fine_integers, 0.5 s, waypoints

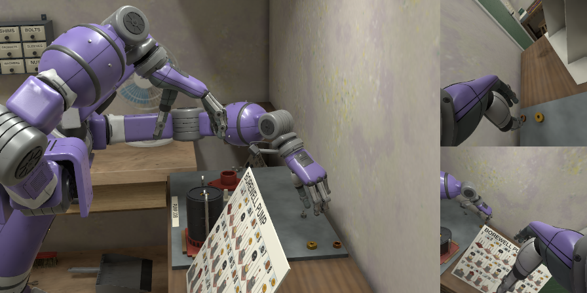R 378 -242 393, 0 0 -100, 100 0 0, 96, tips 15 -12 123, 21 106 124, 4 106 125, -13 107 122. L 680 -42 121, 24 1 -97, -39 92 -9, 31, tips 15 -23 124, 23 -69 125, 6 -70 125, -10 -40 66. Base. Camera 344 -1233 707, 9 94 -33, 99 -10 -3
37847,-24246,39314,22219,22197,-6,9600,1494,-1204,12306,2112,10565,12424,395,10633,12532,-1255,10668,12163,68035,-4250,12099,-5901,28429,-597,3111,1498,-2326,12446,2349,-6908,12543,645,-6966,12513,-993,-3997,6596,0,0,0

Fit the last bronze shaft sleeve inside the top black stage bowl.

37862,-24296,39333,22229,22210,10,9600,1492,-1200,12307,2112,10562,12425,393,10631,12533,-1256,10666,12164,74255,-5696,6664,-4575,27971,-816,3097,1495,-2389,12443,2350,-7009,12543,648,-6958,12516,-992,-3997,6605,3,7,0
